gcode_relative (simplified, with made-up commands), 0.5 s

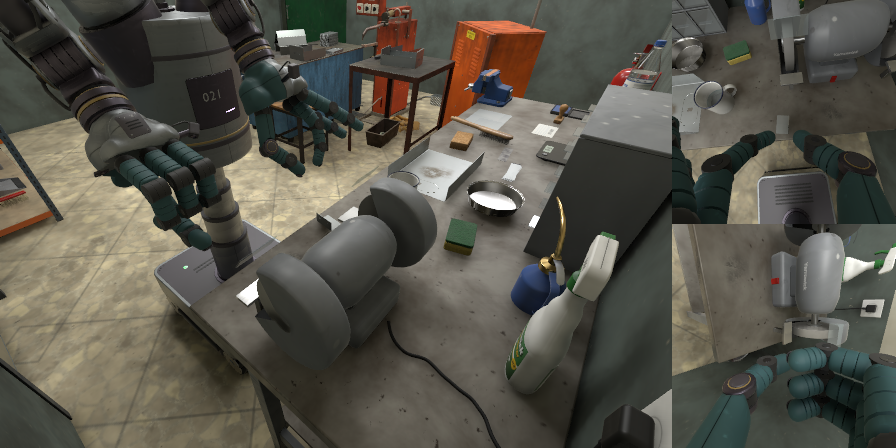R 592 -350 184, 73 1 -68, 68 0 73, 0, tips 0 0 232, 37 17 173, 0 18 174, -37 17 173. L 535 -21 173, 55 1 -83, -10 -99 -8, 29, tips 0 30 232, 37 -164 206, 0 -27 235, -37 -164 206. Camera 1043 -527 547, -50 60 -63, 77 63 0

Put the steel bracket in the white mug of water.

T1 G91 G1 X-8.3 Y-45.0 Z21.5 A0.0 B0.0 C-0.2 S0.0
T2 G91 G1 X2.3 Y-7.0 Z-67.2 A0.0 B-0.9 C-0.2 S28.7
